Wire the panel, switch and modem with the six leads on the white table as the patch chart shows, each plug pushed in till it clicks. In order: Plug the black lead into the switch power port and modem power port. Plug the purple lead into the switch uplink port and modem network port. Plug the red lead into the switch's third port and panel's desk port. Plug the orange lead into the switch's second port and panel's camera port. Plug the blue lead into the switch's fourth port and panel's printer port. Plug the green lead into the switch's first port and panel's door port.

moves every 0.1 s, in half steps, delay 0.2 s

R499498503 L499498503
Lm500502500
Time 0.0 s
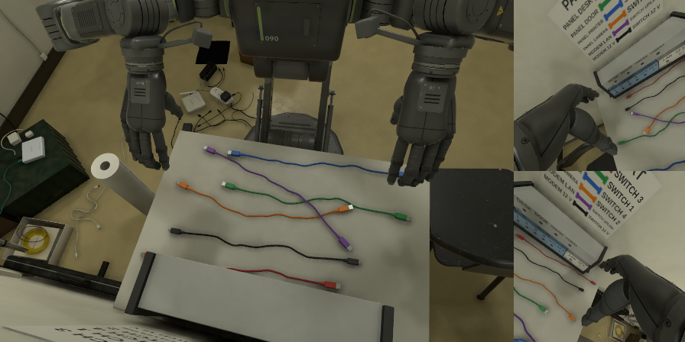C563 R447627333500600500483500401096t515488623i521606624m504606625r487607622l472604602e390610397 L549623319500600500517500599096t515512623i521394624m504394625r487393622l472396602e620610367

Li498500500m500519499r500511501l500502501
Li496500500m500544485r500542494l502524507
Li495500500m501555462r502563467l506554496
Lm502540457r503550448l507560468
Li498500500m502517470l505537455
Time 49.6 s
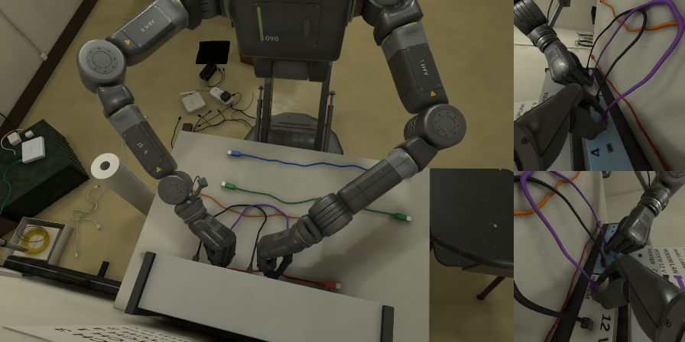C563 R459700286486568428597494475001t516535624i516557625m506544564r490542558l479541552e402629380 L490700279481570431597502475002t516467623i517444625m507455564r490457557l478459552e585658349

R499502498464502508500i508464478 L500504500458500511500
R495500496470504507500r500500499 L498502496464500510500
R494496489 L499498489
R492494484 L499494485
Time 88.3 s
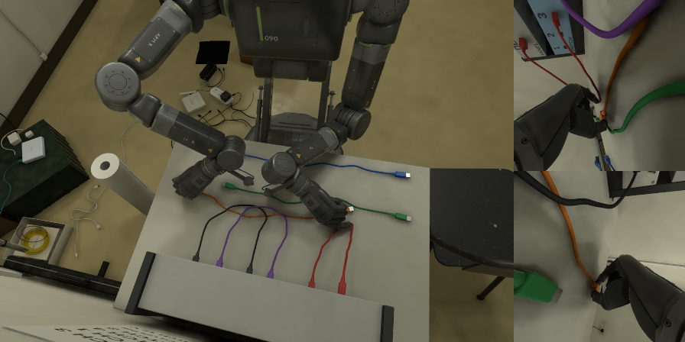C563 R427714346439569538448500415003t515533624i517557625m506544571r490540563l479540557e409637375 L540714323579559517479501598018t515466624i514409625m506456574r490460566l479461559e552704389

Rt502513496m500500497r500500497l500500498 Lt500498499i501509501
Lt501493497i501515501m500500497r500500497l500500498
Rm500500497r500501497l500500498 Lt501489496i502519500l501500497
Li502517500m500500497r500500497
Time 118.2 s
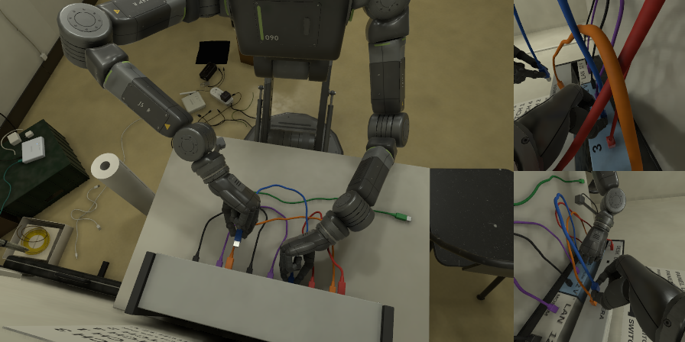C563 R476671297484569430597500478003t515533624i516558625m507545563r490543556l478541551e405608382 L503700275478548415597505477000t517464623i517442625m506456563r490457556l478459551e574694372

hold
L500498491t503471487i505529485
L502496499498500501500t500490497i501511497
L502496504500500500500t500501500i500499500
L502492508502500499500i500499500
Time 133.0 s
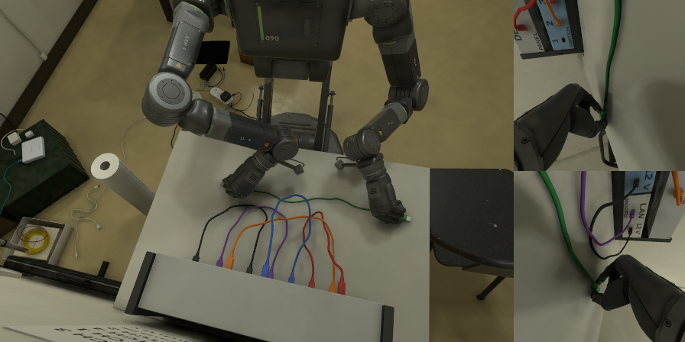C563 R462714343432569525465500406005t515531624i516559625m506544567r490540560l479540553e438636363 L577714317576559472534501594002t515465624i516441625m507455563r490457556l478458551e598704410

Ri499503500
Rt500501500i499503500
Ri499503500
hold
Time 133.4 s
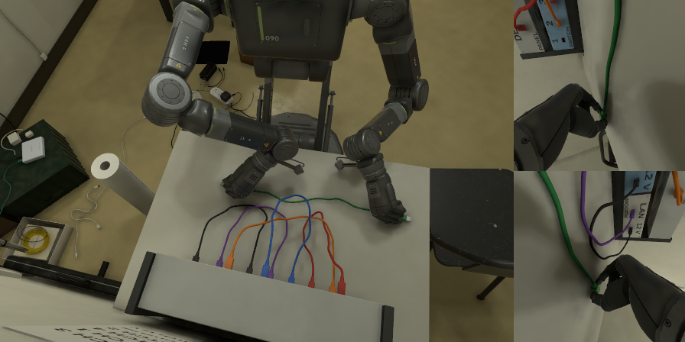C563 R462714343432569525465500406008t515530624i515562625m506544567r490540560l479540553e438636363 L577714317576559472534501594002t515465624i516441625m507455563r490457556l478458551e598704410

hold
Rt500505500i500496500m500499507r500500506l500499506
hold
Rt500505500i500495500l500499505
Rt500501500i500498500
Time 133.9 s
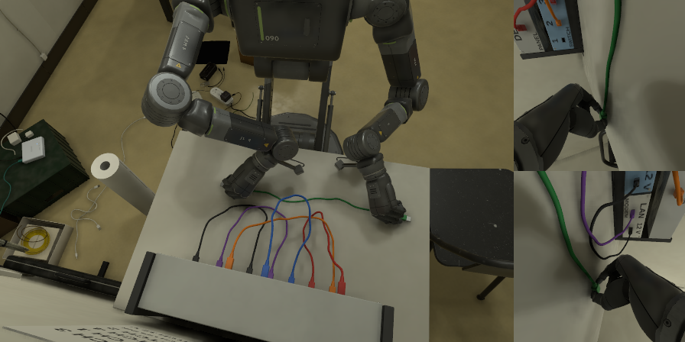C563 R462714343432569525465500406004t515533624i515562626m506543573r491540565l479539558e438636363 L577714317576559472534501594002t515465624i516441625m507455563r490457556l478458551e598704410

Rt501505498i501494498m500501499r500500499
Rt501511496i502489496m500500497r500500497l500500498
Rt501512496i502488496m500500497l501500497
Rt501507498i501493498m500500497r500500497
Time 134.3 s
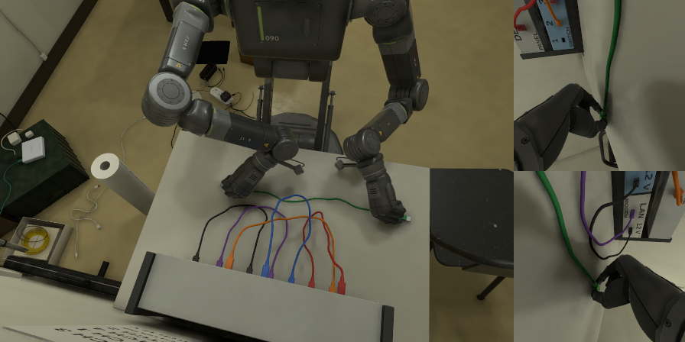C563 R462714343432569525465500406002t515535624i516560625m506544573r491540565l479539559e438636363 L577714317576559472534501594002t515465624i516441625m507455563r490457556l478458551e598704410

Rt501505499i501495499m500500497r500500497l501501497
Rm500500497
Ri501494498m500500497r499500497l500500498
Rt501507498i501493498m500500497r499501498l500500498
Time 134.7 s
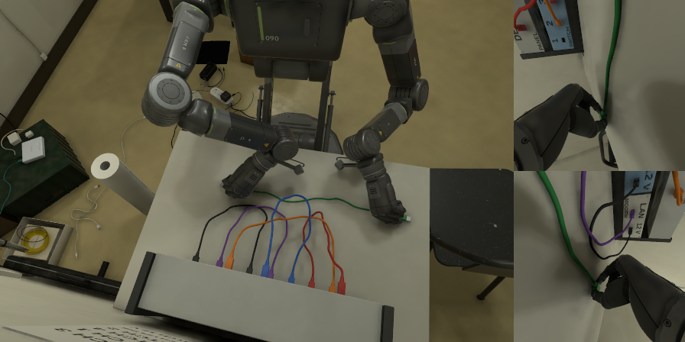C563 R462714343432569525465500406003t515534624i516560626m506544569r491540561l479540555e438636363 L577714317576559472534501594002t515465624i516441625m507455563r490457556l478458551e598704410

Rt501506498i501494498m500500497r500501498
Rl500501499
Rt500506498m500501499r500501499l500501499
Rt500505499i500496499
Rt500502500i500498500m500500501
Rt500499500i500501500r500499501l500499501
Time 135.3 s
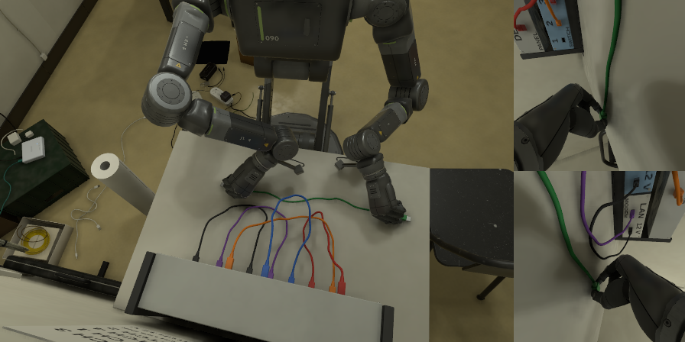C563 R462714343432569525465500406003t515534624i516560625m507544565r490541558l479541553e438636363 L577714317576559472534501594002t515465624i516441625m507455563r490457556l478458551e598704410

Rt500499500i500501500m500499500
Rt500498500i500502500
Rt501498500i500503500
hold
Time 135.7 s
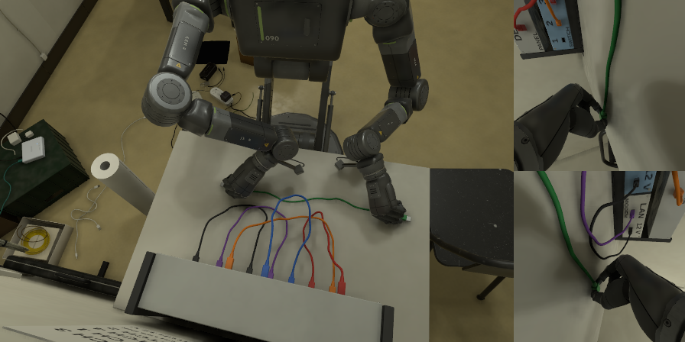C563 R462714343432569525465500406005t515533624i515561626m507544566r490541559l478540554e438636363 L577714317576559472534501594002t515465624i516441625m507455563r490457556l478458551e598704410

Rt500499500
Ri499502500
hold
hold
hold
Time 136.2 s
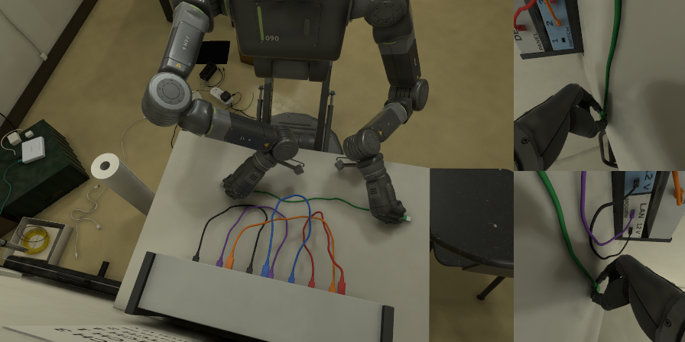C563 R462714343432569525465500406008t515531624i515564625m507544566r490540559l478540554e438636363 L577714317576559472534501594002t515465624i516441625m507455563r490457556l478458551e598704410

Rt500505500i500495500m499500509r500500507l501499506
hold
Rt501505500i501494500
Rt500501500i500497500
Rt501505498i501493498m500500499l500501500
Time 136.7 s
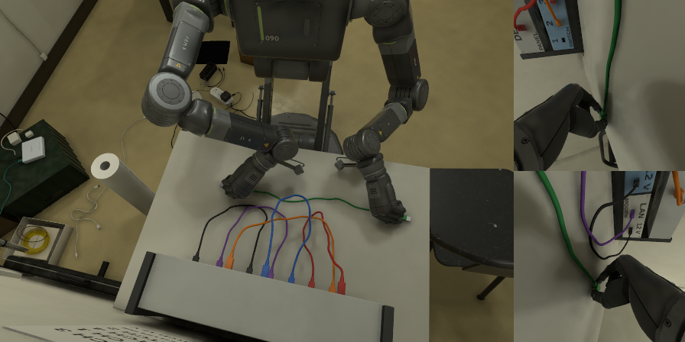C563 R462714343432569525465500406003t515534625i515562626m506543574r490540566l479539559e438636363 L577714317576559472534501594002t515465624i516441625m507455563r490457556l478458551e598704410

Rt501511496i502488496m500500497r500500497l500500498
Rt501513495i502487495l501500497
Rt500508498i501493498m500500497r500500497l501500497
Rt500506498i501494498m500500497r500500497l501500497
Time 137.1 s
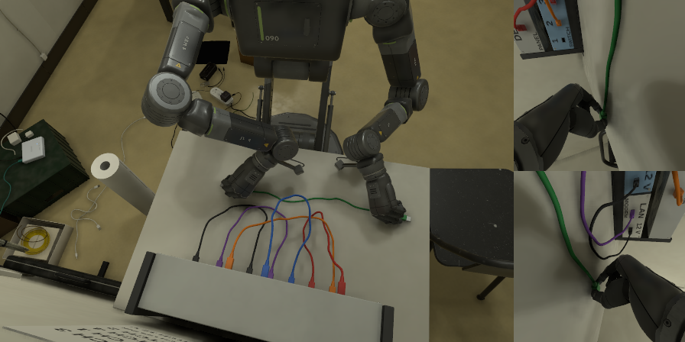C563 R462714343432569525465500406002t515535624i516560626m506544572r490540564l479539558e438636363 L577714317576559472534501594002t515465624i516441625m507455563r490457556l478458551e598704410

Rm500500497
Rt501506498m500500497r500500497l500500498
Rm500500497l500501498
hold
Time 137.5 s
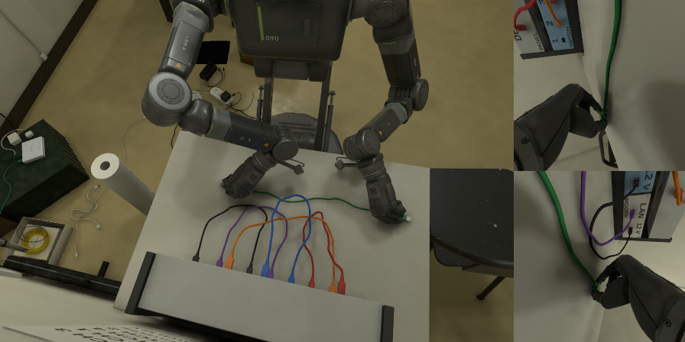C563 R462714343432569525465500406002t515535624i516560626m506544569r491540561l479539555e438636363 L577714317576559472534501594002t515465624i516441625m507455563r490457556l478458551e598704410

Rm500500498r499501499l500501499
hold
Rt501505499i501495499
Rt500502500i500498500r501500500
Rt500499500i500501500m500500501
hold
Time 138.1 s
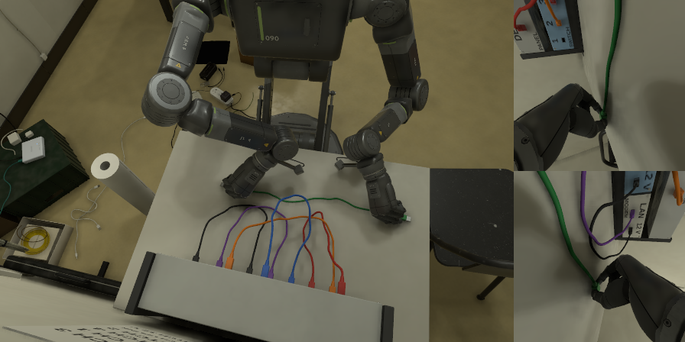C563 R462714343432569525465500406003t515534624i516560626m506544566r490541559l479540553e438636363 L577714317576559472534501594002t515465624i516441625m507455563r490457556l478458551e598704410

Rt500498500i500502500
Rt500498500i500503500
hold
Ri499503500
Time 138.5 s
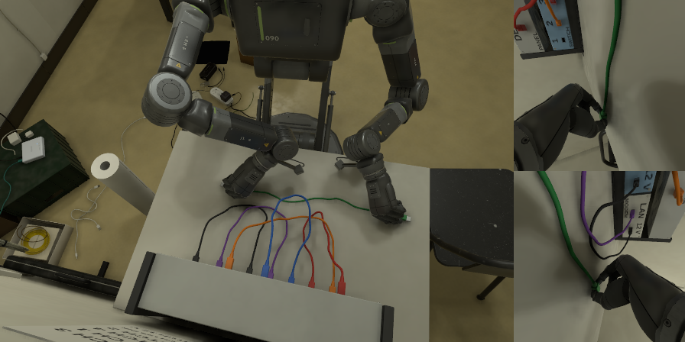C563 R462714343432569525465500406006t515532624i516561626m506544567r491541559l479540553e438636363 L577714317576559472534501594002t515465624i516441625m507455563r490457556l478458551e598704410

Ri499503500
hold
Ri500501500
Ri500499500
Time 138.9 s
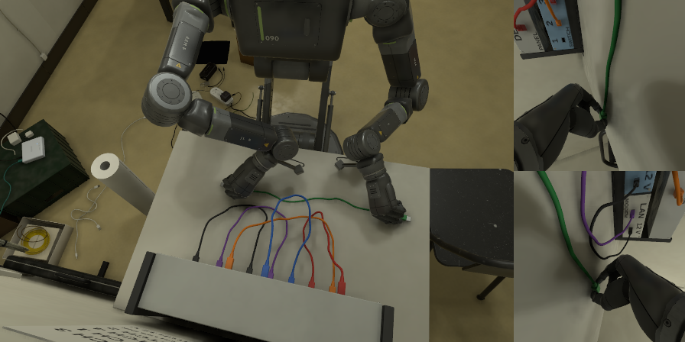C563 R462714343432569525465500406008t515531624i515565625m506544567r491541559l479540553e438636363 L577714317576559472534501594002t515465624i516441625m507455563r490457556l478458551e598704410

Ri500499500
hold
Rt500505500i500495500m500499507r499499507l500499507
hold
Ri501494500m500500506l500499505
Rt500501500i500497500
Rt501506498i501493498m500501500l500500499
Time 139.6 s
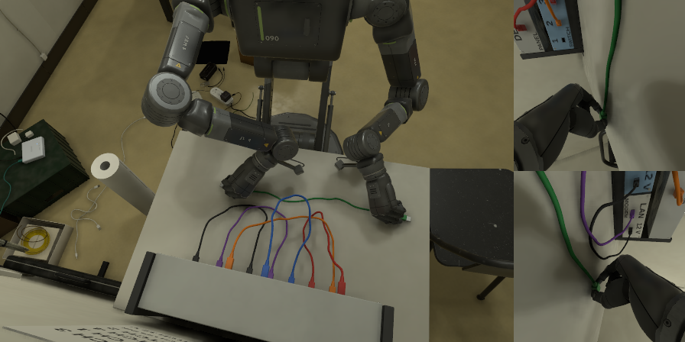C563 R462714343432569525465500406003t515534625i515562626m506543574r490540566l479539560e438636363 L577714317576559472534501594002t515465624i516441625m507455563r490457556l478458551e598704410

Rt501511496i502488495m500500497r500500497l501500497
Rt502514495i503485494
Rt501509497i502490497m500500497r500500497l501500497
Rt501505498i501494498m500500497r500500497l501500497
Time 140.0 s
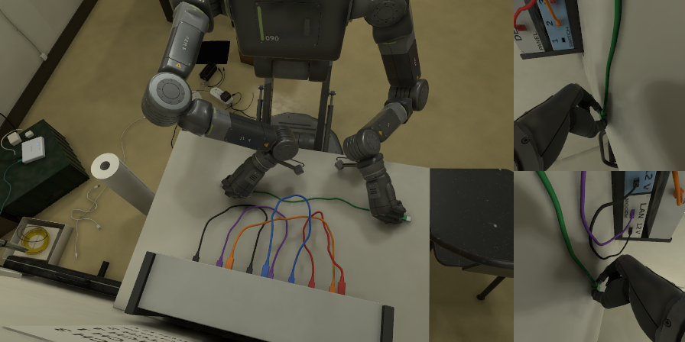C563 R462714343432569525465500406002t515535624i516560625m506544572r490540564l479539557e438636363 L577714317576559472534501594002t515465624i516441625m507455563r490457556l478458551e598704410

Rt501507498i501493498m500500497
Rt501506498i501494498m500500497r500500497l500500498
Rm500500497l500501498
Rt500508498i501493498m500500497r500501498
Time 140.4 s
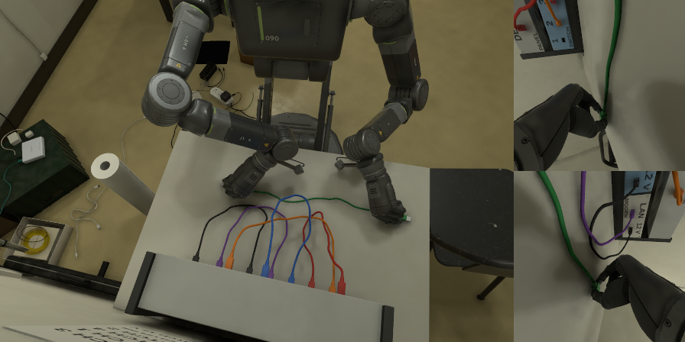C563 R462714343432569525465500406002t515535624i516560625m506544568r490540560l479539554e438636363 L577714317576559472534501594002t515465624i516441625m507455563r490457556l478458551e598704410

Rt500509498i501491498m500500497
Rt501506499i501494499r500501499l500501499
R498496501i501494498r499501499 L499496503
R498476501498498496500t501507498e491476500 L497478504501504502500
R498448501498494492500r500502499e480454504 L496454502502508504500
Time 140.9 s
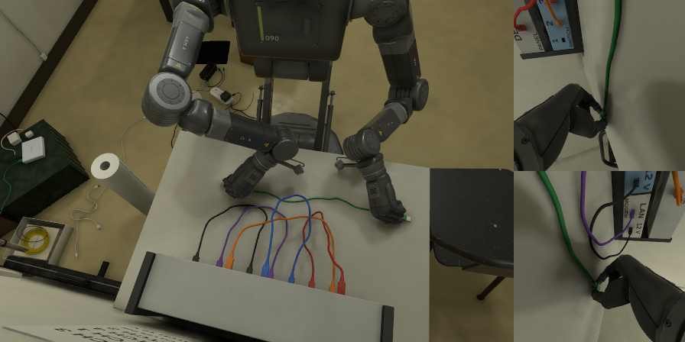C563 R462714343432569525465500406003t515535624i516560626m507544565r490541558l479541553e438636363 L577714317576559472534501594002t515465624i516441625m507455563r490457556l478458551e598704410

R503420494497484486500e464432510 L491430491502520504500
R509402484497476481500t500506498r500501500e449420518 L483420482505530504500
R518398470498466476500e442418527 L476414472506540506500
R527400456498458471500t500507498i501493498e441422534 L471408463506546508500
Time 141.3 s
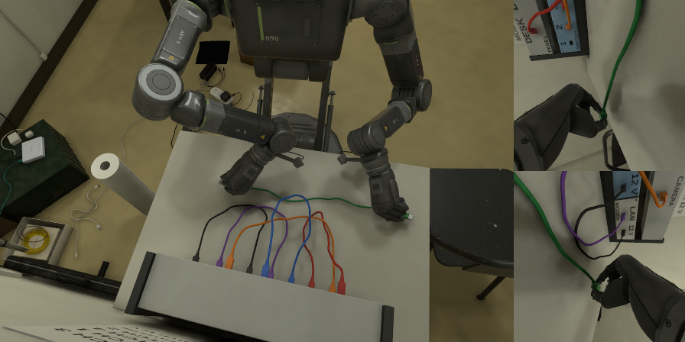C563 R463703342436574519473501404002t515535624i516560625m507544565r490542557l479541552e432624365 L576705316571561466543500590002t515465624i516441625m507455563r490457556l478458551e602701405

R530404450500454470500t501508498i501492498 L469408460506548508500
R531406447500454470500t501510497i501490497m500501499r500501499l500501499 L469408460506548508500
R530408446500454470500t501511496i501489496 L468416461506548508500
R530414446499452473500t501512496i502487496m500501499 L463426465504550507500
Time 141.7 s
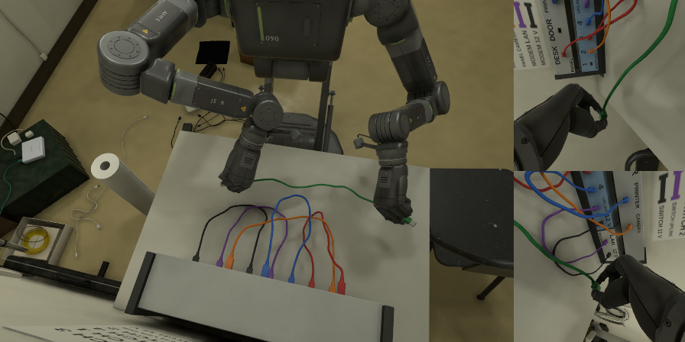C563 R469683332448586502502503400002t515535624i516560626m507544565r490542558l479541552e419610372 L570687307555566449569499572002t515465624i516441625m507455563r490457556l478458551e609692392

R538432444496450484500t501513495i502486495m500500499r500500499e473486521 L458442468500550504500
R548454445491448496500e500488504 L454460473496550502500
R555478446487448505500t502513496 L450474474496550500500
R558492447485450510500 L450480474496550500500e495484473
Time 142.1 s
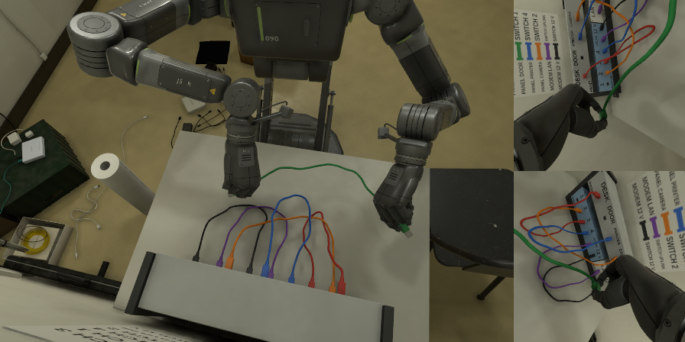C563 R477668320463592486536500407002t515536624i516560625m507545563r490543556l478542551e413606377 L561673299532568435590500544002t515465624i516441625m507455563r490457556l478458551e612683383

R558500447483450516500 L449484473493552499500e489486472
R556500448483448516500 L448492471493550499500e485488472
R557500449483448516500 L455526467493544499500e480502484
R556500448482450514500 L460564460491538500500
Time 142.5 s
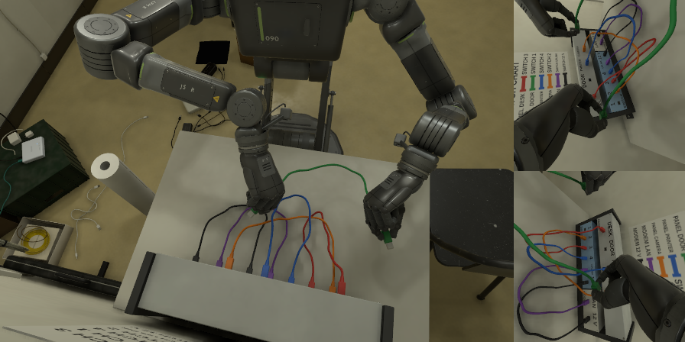C563 R489666308465586463567496426002t515535624i516560625m507545563r490543556l478542551e419608373 L551670293507566425600500510002t515465624i516441625m507455563r490457556l478458551e610680377

R552502449482452514500 L471588459491528500500
R548504450484454513500 L480588463493520499500
R544512447486458512500 L484580466494514501500
R536520444487466509500 L486566465494510501500
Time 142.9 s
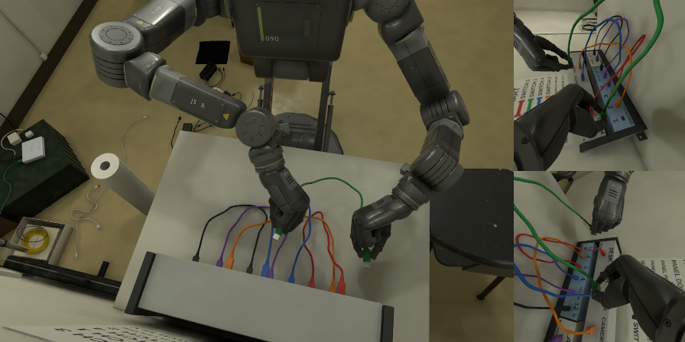C563 R501666296473578443589497454002t515535624i516560625m507545563r490543556l478542551e426610369 L543683284489562422599500486002t515465624i516441625m507455563r490457556l478458551e605684376

R523530449489478506500e538522482 L488548465496508500500
R512532455492486502500 L489534467
R505528468494492501500 L490522473497504499500
R504522478t501509497i501491497 L494516480
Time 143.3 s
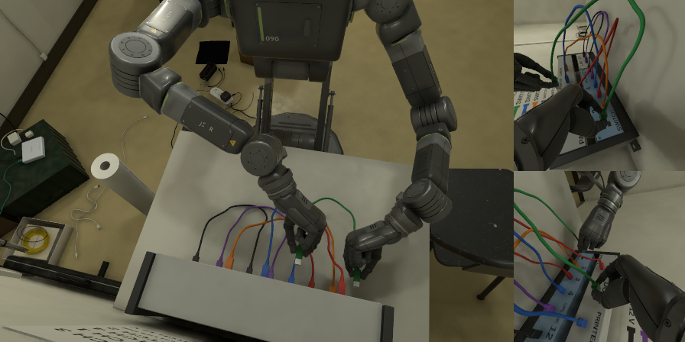C563 R509671284482571432597500474002t515535624i516560625m507545563r490543556l478542551e433614366 L540696276483559421598500479002t515465624i516441625m507455563r490457556l478458551e600686374

R501508488498498501500t501506499i501495499 L496506488
Rm500500501
Ri501494498r500500501l500499501
R497498504t501506498m500500502
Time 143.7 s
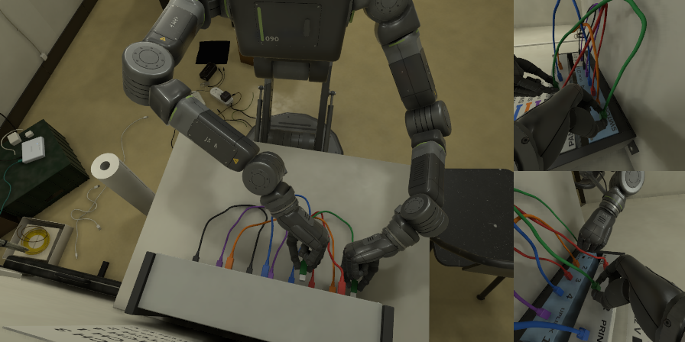C563 R510675279483570430597500477003t515535624i516561626m507545563r490543556l478542551e436616364 L539700272482558421597500477002t515465624i516441625m507455563r490457556l478458551e597686373

hold
hold
hold
hold
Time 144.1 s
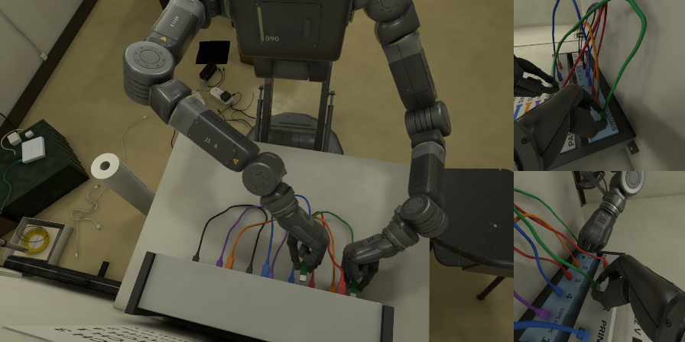C563 R510675279483570430597500477003t515535624i516561625m507545565r490543557l478541552e436617364 L539700272482558421597500477002t515465624i516441625m507455563r490457556l478458551e597686373

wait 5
Rt501507498i501492498r500499501l501500501
Rt501510497i502489497m500500499r499500500l501500500
Rt501511497r499500499l500501499
Ri501488496m500500498
Ri501489496r500501499
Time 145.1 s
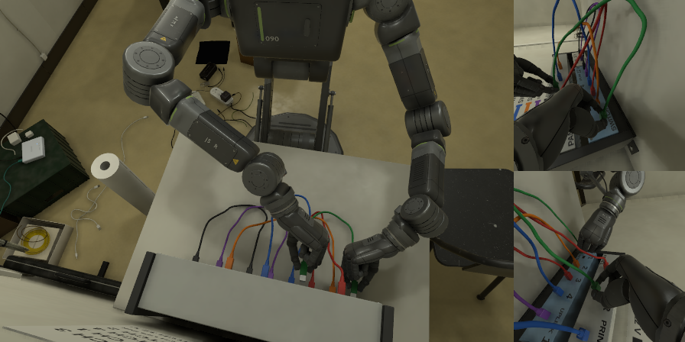C563 R509675279483570430597500477002t515535624i516560626m507545564r490542558l479541552e436617364 L539700272482559421597500478002t515465624i516441625m507455563r490457556l478458551e597686373

Rt501511496r500501499
hold
hold
R498498496508502494500 L498496496504500503500
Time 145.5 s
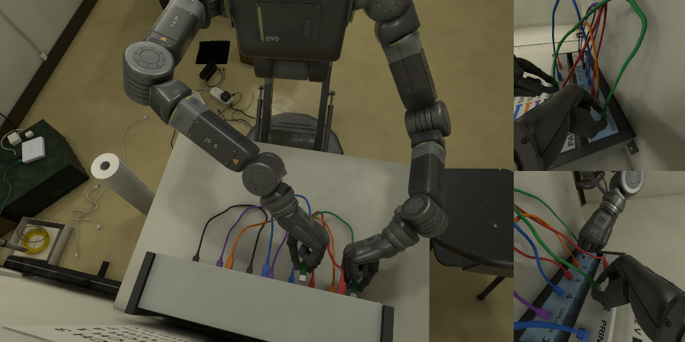C563 R509675279483570430597500477002t515535624i516560625m507545563r490543556l478542551e436617364 L539700272482559421597500478002t515465624i516441625m507455563r490457556l478458551e597686373

R496498488518504486500 L496496488509502504500
R495496487514504488500 L495496487
R497498490 L495496491
R497498495501500497500 L495496496
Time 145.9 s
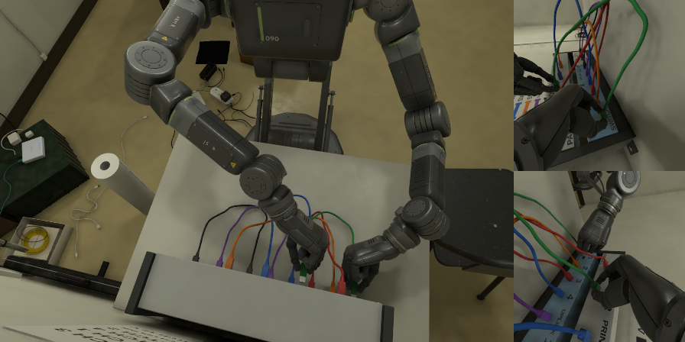C563 R509675278486575436597497475002t515535624i516560625m507545563r490543556l478542551e437617364 L539700270480561423597503477002t515465624i516441625m507455563r490457556l478458551e596684370

R498496496 L495494496500500500500
R495496496 L497496495
R497496495 L496498493
hold
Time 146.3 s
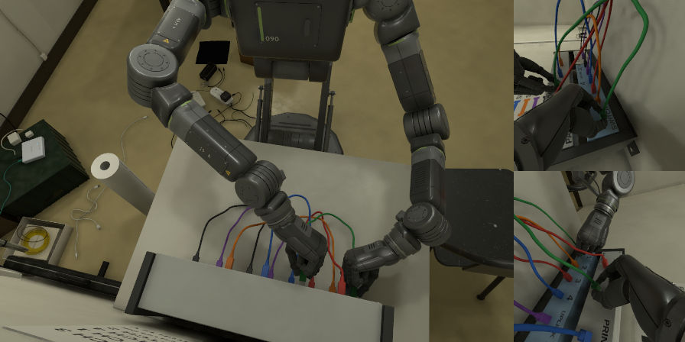C563 R509675276487576437597495475002t515535624i516560625m507545563r490543556l478542551e438618364 L539699269480562424597503477002t515465624i516441625m507455563r490457556l478458551e595684369

R497498499t501512496i502488496
Rt501515495i502485495
Rt501517494i503483494
Rt502520493i504481493
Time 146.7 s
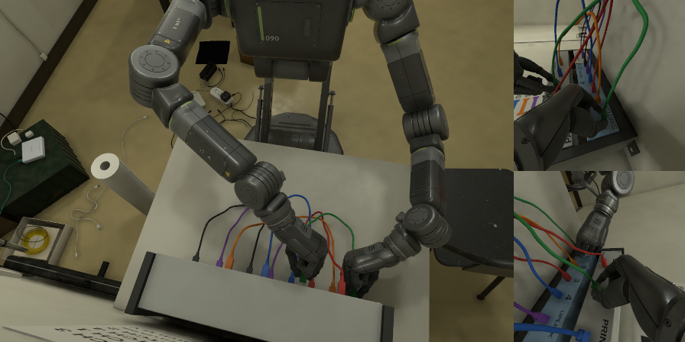C563 R509675275487576437597495475002t516535624i516560625m507545563r490543556l478542551e438619364 L539700268480562424597503477002t515465624i516441625m507455563r490457556l478458551e594683368

R496500500495500503500t503528488i505473488 Lt503480493i504521492m500501501l500500501
R496502500485500506500t505538480i507463479e498496501 Lt504468484i506532483r500500501
R499504503474502507500t504538479i506462478e488512502 L497496499496500502500t505462480i507536478
R498504501468502508500 L498500501484500504500i505537477m500500499r499500500
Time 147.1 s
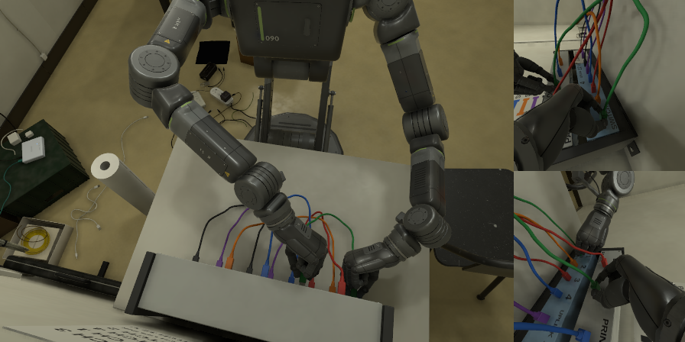C563 R509675275487575435597496475001t516537624i517560625m507545563r490543556l478542551e438618364 L539700268480562424597503477002t516466624i519442625m507455563r490457556l478458551e594683368

R498502501464502508500t505537479 L497502499470498507500t505462480r500500499
R496500500464502508500 L497504499462498509500i508536478l501500499
R496498497467502506500 L498502496464498508500
R494496492478502505500 L497498490476500506500
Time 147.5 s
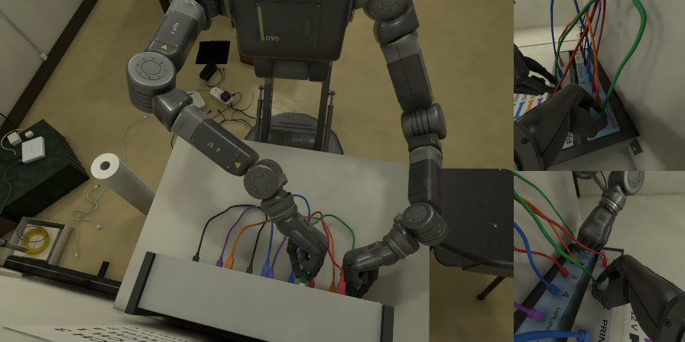C563 R509676275482558421597496475000t516537623i516560625m507545563r490543556l478542551e433629364 L538700268478550416597503477001t516465624i516442625m507455563r490457556l478458551e594689374

R492494486 L497496486
R491494482 L496494480
R490494481 L495496478
R488496477 L496496475
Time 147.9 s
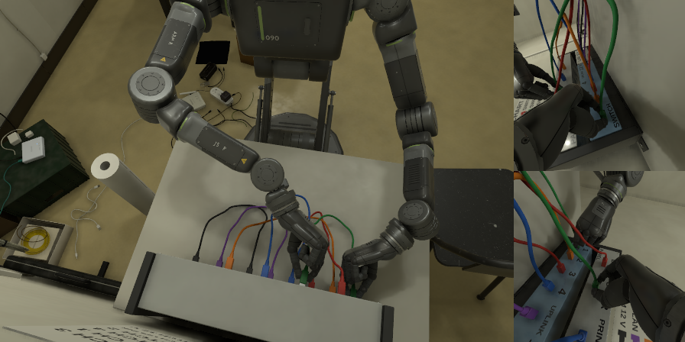C563 R509675275480548414597496475000t517538623i516560626m507545563r490543556l478542551e432634364 L538700267477538410597503476001t516464624i516442625m507455563r490457556l478458551e592691375

R487496475t503535480i508461477 L495496473
hold
R485498476 L496498480
hold
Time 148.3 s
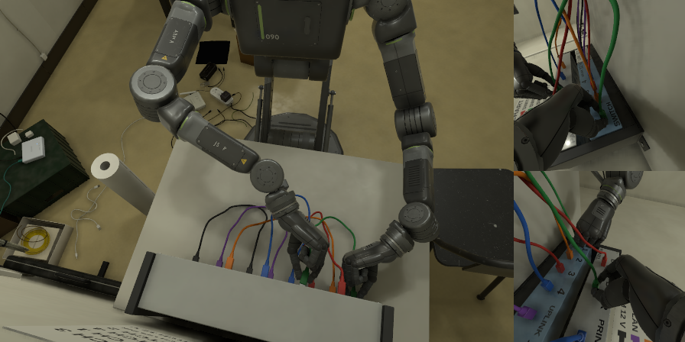C563 R509675274481548414597496476000t518538623i516560625m507545563r490543556l478542551e433633364 L538700266477538411597503476001t517465624i516442625m507455563r490457556l478458551e591690374

hold
R490498490 L499498489
R492498502 L500498500
R494498510 L501498506
R496496514 L503498510
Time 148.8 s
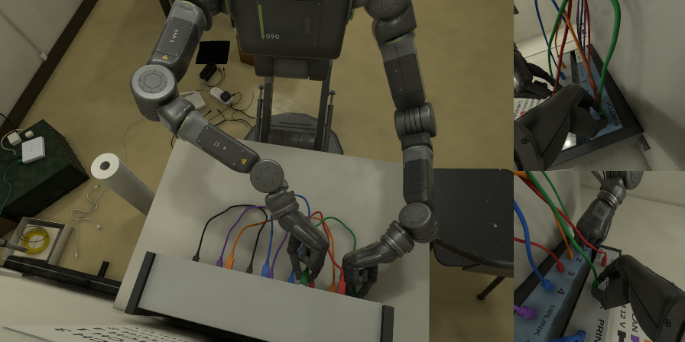C563 R509675274481548414597496476000t517538623i516560626m507545563r490543556l478542551e432634364 L538700266477538410597503476001t517465624i516442625m507455563r490457556l478458551e592691375

R496494514 L503496510
hold
hold
hold
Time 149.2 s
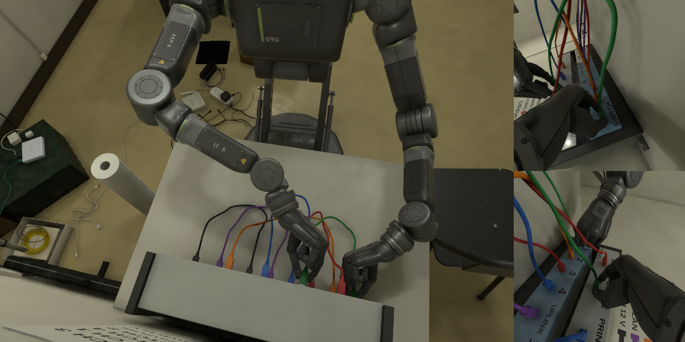C563 R509676275480547414597496475000t516538623i516561626m507545563r490543556l478542551e431634364 L538700267477538410597503476001t516465624i516442625m507455563r490457556l478458551e593691376

R498496508500500500500t503519492i504478491 L500496504t503479492i504520492
Rt501500500i500499500 L497496504t501500500i500501500
R500498516493500504500t500499500i499501500 L501498515499500498500t500501500i498499500
R502500524487498509500t500499500i499501500 L504502529498500496500t498501500i495499499
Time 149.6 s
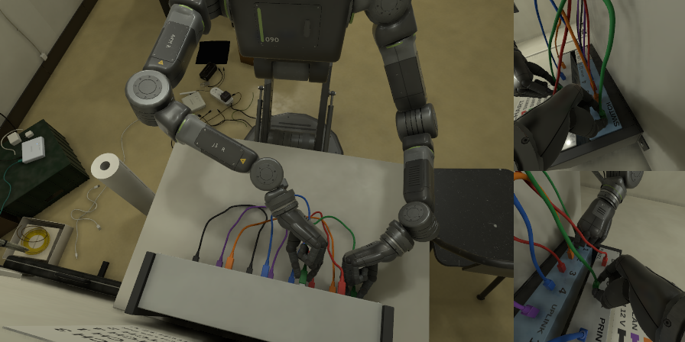C563 R509676275480548414597496475000t516538623i517561626m507545563r490543556l478542551e431634365 L538700266477537410597503476001t517465624i520441626m507455563r490457556l478458551e593691376

R503500528487496509500t500499499i500501499 L506500533498498496500t499501499i499499499
R502500521489496508500t500499499i500501499 L505500527500498496500t500502499i500499499
R499500512 L503500514t500503500m500500501r500500501l500500501
Rt500497501i499500500m500500502r500499502l500499501 L499498507i499499500m500500504r500500503l500502504
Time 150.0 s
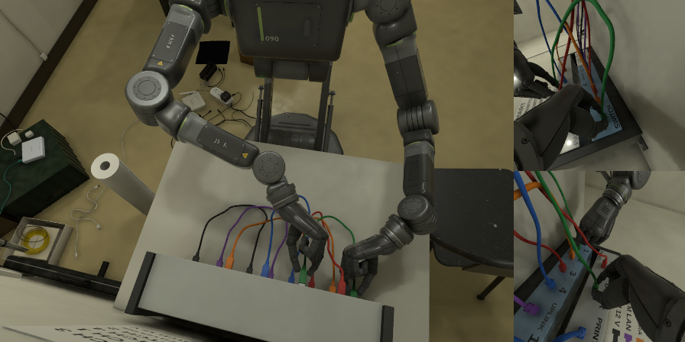C563 R509675280480540411597499477004t516536623i516564626m507545563r490543556l478542551e429637365 L539700272478537410597501477005t516467624i516440625m507455563r490457556l478458551e596693380

R498498501t500496501i500499500m500499507r500498506l501498505 Lt499501501i499499501m500501504r500501503l501503504
Rt500497501m500500505r500499504l500499503 Lm500501507r500502507l500501504
Rm500500503r501497504l501499505 Lm499500505l500500502
R501496502t499502501i500495500m499500506r500499505l501499505 L499498503t500494500i501504500m499500507r500501506l500500505
